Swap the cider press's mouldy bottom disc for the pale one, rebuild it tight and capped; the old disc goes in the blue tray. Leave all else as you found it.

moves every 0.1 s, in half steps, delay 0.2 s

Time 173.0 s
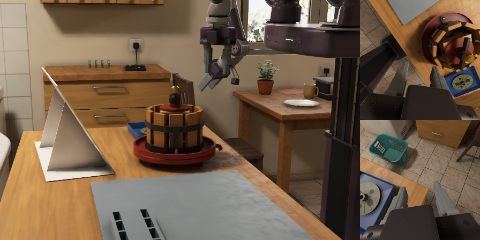C514 R525584724449573545566500575054e544475708 L527552601500600500411500545046e565438590

done
